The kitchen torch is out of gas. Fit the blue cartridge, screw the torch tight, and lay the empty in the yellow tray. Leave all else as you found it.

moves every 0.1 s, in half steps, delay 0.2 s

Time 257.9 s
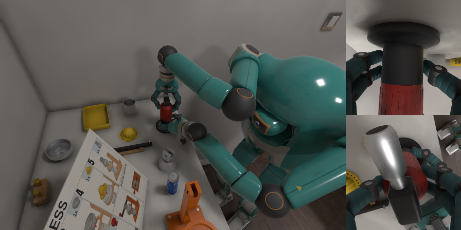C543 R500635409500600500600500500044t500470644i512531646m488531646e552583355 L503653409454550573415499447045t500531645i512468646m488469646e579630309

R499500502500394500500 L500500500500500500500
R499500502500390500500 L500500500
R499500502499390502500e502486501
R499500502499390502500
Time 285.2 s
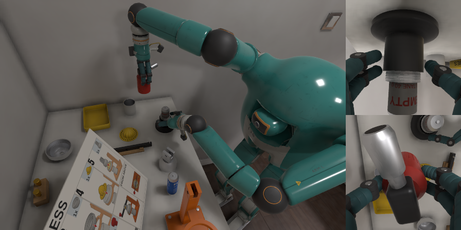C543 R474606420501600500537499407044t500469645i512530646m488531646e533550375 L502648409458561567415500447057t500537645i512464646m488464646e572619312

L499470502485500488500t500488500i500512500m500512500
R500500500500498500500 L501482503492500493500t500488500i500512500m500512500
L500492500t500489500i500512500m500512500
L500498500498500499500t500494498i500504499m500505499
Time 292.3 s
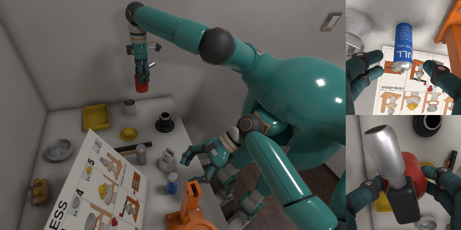C543 R474606420500600500537499407044t500470645i512530646m488531646e532550375 L521638334435575485523500403049t500533645i512467646m488467646e590606276

L473518492499500502500i500499500
L479512494t500497500i500503500m500504500
L484506496t500490501i500511500m500512500
L490504498t500493499i500506499m500506499
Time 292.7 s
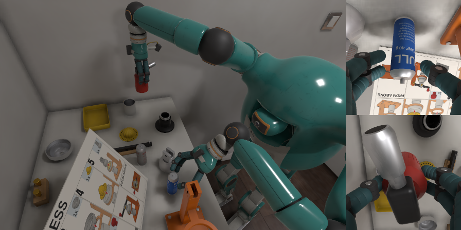C543 R474606420500600500537499407044t500470645i512530646m488531646e532550375 L514643332435574484523500403047t500532645i512469647m488468647e590608278

L496502499t500499500i500502500
Lt500501500i500505500m500501500e499494497
Lt500488497i500509498m500510498
Lt500475491i500518494m500519494
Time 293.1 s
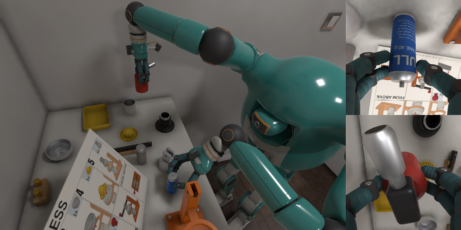C543 R474606420500600499537499407044t500470645i512530646m488531646e532550375 L512643332435574485523500403034t500526645i512475646m488475646e589608278

Lt500472489i500519493m500521493
Lt500475489
Lt500477490m500519493
L500492500t500478491i500518494m500519494
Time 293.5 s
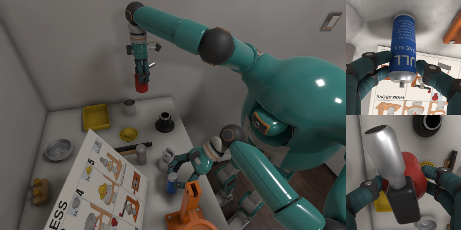C543 R474606420500600499537499407044t500470645i512530646m488531646e532550375 L512643332435574485523500403028t500522645i512478646m488477646e589608278

L500482500i500517494
L502464505501504498500m500518494
L505448510503508497500
L507428515504518495500e499454491
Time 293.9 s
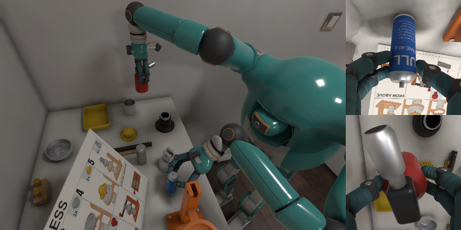C543 R474606420500600499537499407044t500470645i512530646m488531646e532550375 L512641332435574485523500403028t500522645i512478646m488477646e589606277

L511414523507526492500e500444489
L512406532508534490500e501444492
L512412538508540490500t500479492e499452496
L504424548506550494500e496464501
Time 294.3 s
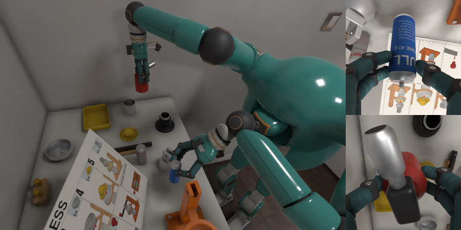C543 R474606420500600499537499407044t500470645i512530646m488531646e532550375 L514625336437578497508503400028t500522645i512478646m488477646e589596276

L496448563506562496500e488484509
L486470580504576499500e477502522
L477492592504584506500
L472510594503578510500i500516495m500517494
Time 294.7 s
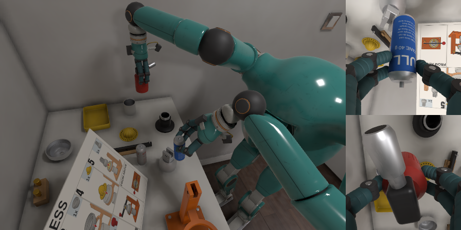C543 R474606420500600500537499407044t500470645i512530646m488531646e532550375 L514611349445580525468507406028t500523645i512478646m488477646e586591278

L468516593502566511500t500480492
L463524591502548513500
L456532591500534511500
L458532580499520508500
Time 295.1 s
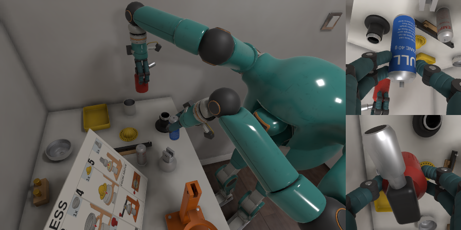C543 R474606420500600500537499407044t500470645i512530646m488531646e532550375 L509613369461576552424506435028t500523645i512478646m488477646e577596289

L465528566498510506500
L475522546499504504500
L483514530499502504500
L491506514
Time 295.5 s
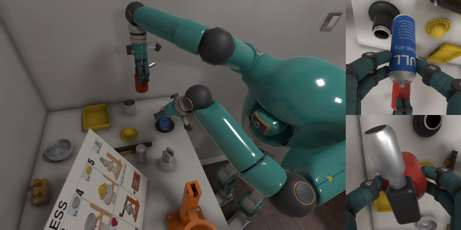C543 R474606420500600500537499407044t500470645i512530646m488531646e532550375 L500619386465575556416501446028t500523645i512478646m488477646e570598302

hold
hold
hold
L501500509
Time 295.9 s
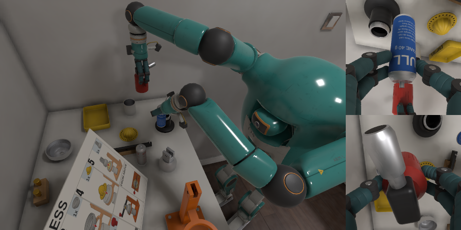C543 R474606420500600500537499407044t500470645i512530646m488531646e532550375 L499620388464574556416500446028t500523645i512478646m488477646e569598304

L504500518
L507502534
L509504546
L509506557
L510506561
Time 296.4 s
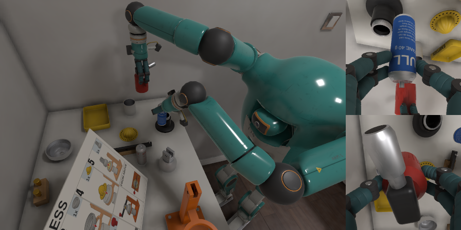C543 R474606420500600500537499407044t500470645i512530646m488531646e532550375 L500621393464575556416500447028t500523645i512478646m488477646e568598308

L511508557
L509510546
L506512530
L503516514
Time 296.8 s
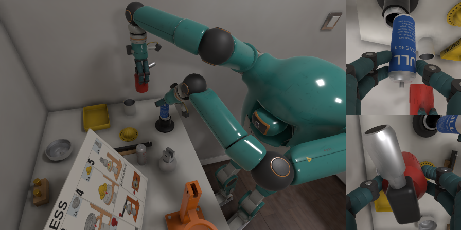C543 R474606420500600499537499407044t500470645i512530646m488531646e532550375 L502622406464575556416500446028t500523645i512478646m488477646e566598315

L501520504
L500524500
L500530500
L500536500
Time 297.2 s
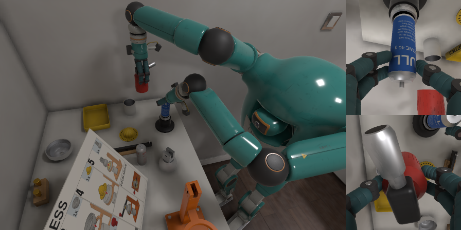C543 R474606420500600500537499407044t500470645i512530646m488531646e532550375 L502626409464574556416500446028t500523645i512478646m488477646e566600316

L500542500
L501544498
L501538498
L500528500
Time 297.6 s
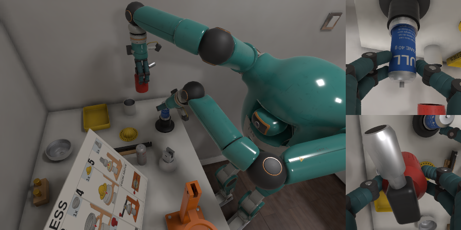C543 R474606420500600499537499407044t500470645i512530646m488531646e532550375 L502634409464574557416500446028t500523645i512478646m488477646e567605316

L500516500498500499500
hold
L501502498
hold
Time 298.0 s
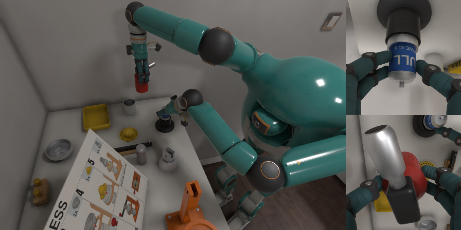C543 R474606420500600499537499407044t500470645i512530646m488531646e532550375 L502640409465575556415500447028t500523645i512478646m488477646e567607316

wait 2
Lt500489497i500508498m500509498
Lt500501500i500501500m500501500
Lt500502500i500499500m500499500
Lt500503500i500497500m500497500
Lt500503500i500496500m500496500
Lt500505500i500495500m500495500
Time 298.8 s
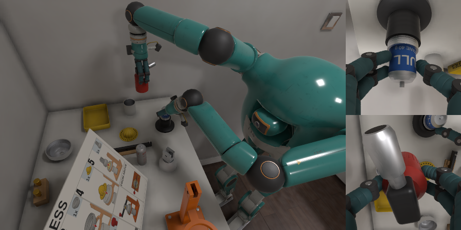C543 R474606420500600499537499407044t500470645i512530646m488531646e532550375 L502640408465575556415500447032t500525645i512476646m488476647e567607316

hold
Li500497500
hold
Lt500501500
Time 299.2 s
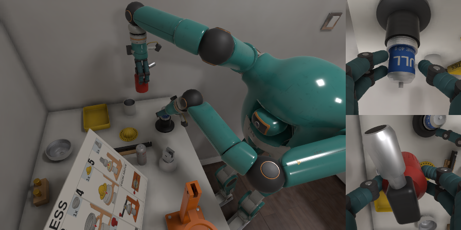C543 R474606420500600499537499407044t500470645i512530646m488531646e532550375 L502640408465575556416500447042t500530645i512471647m488471647e567607316

L499504502504500501500t500508500i500492500m500493500
L499512502508500503500
R503500499 L500526500512500509500
R508502496 L501540498520500514500
R523506489 L501550498526502516500
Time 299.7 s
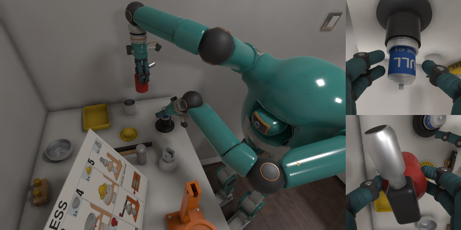C543 R474606420500600499537499407044t500470645i512530646m488531646e533550375 L502641409463572559416501446054t500536645i512465647m488465647e569611314

R544512480e541500470 L501550498525500518500m500499500
R566520471e557504459 L502540501522500516500t500495500i500505500m500505500
R585526465e574512450 L502528501516500510500
R585532465e578518450 L500518500509500505500i500505500m500505500
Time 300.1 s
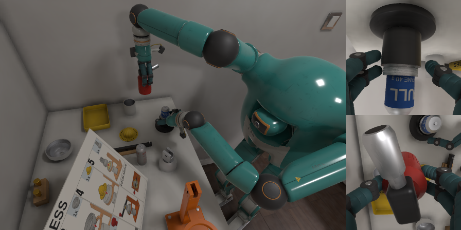C543 R480608417500600499537499407044t500470645i512530646m488531646e540551369 L502651409456556570415500447057t500538645i512463647m488464647e576626310

R576538468502498501500e568526459 Lt500495500i500501500m500500499
R553544477e546526472 Lt500495499i500504499m500504499
R531550486 Lt500483496i500514497m500514497
R515550495 Lt500473491i500523494m500524494
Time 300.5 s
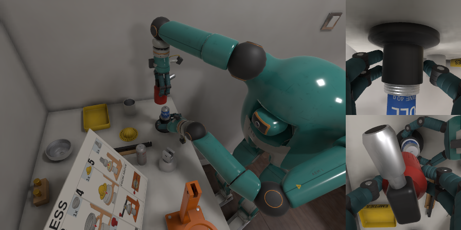C543 R497616410499600500538501407044t500470645i512530646m488531646e554556360 L502653409454550574415500447050t500533645i512466647m488466646e578629310

R505550498 Lt500469489i500526493m500527493
R500542500 Lt500469488i500527492m500527492
R498530499 Lt500470489i500525493m500526493
R498516499500498500500 Lt500472489m500525493
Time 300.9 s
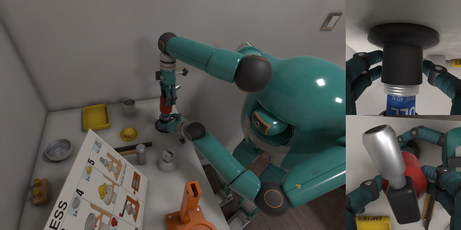C543 R500626409500600500538501407044t500470645i512530646m488531646e555562358 L502653409454550573415500447045t500531645i512468646m488468646e578629310

Lt500473490i500524493m500524493
R500500500 Lt500473491i500523494m500524494
Lt500474491
Lm500523494
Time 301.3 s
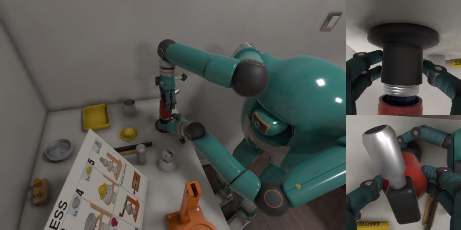C543 R500630409500600500539501408044t500470645i512530646m488531646e554563358 L502653409454550573415500447045t500531645i512468646m488468646e578629310

R500500500
R499502502i500477493
R497506501
R497510501
R500512500
R500514500
